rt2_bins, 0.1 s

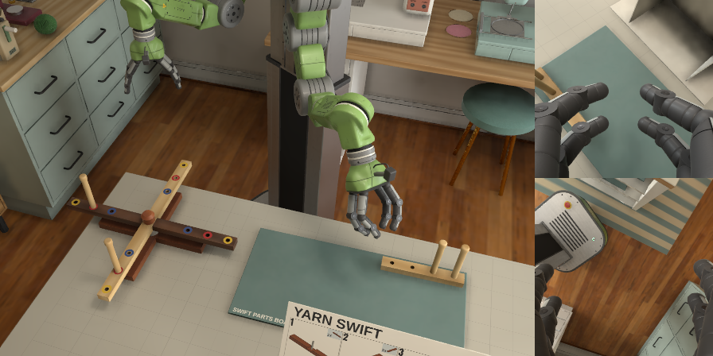R 336 -188 1065, 5 4 -100, 84 -54 2, 126, tips 18 -74 147, 18 74 147, -18 74 147, -18 -74 147. L 286 613 1078, 19 59 -78, 97 -21 8, 29, tips 18 22 147, 18 -22 147, -18 -23 146, -18 23 147. Base. Camera 968 1012 1991, -47 -52 -71, -74 68 -1

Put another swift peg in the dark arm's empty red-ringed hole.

0 128 128 128 128 128 128 0 128 128 128 128 128 128 128 128 128 128 128 128 109 136 121 135 131 140 197 128 128 128 128 128 128 128 128 128 128 128 128 128 128 128
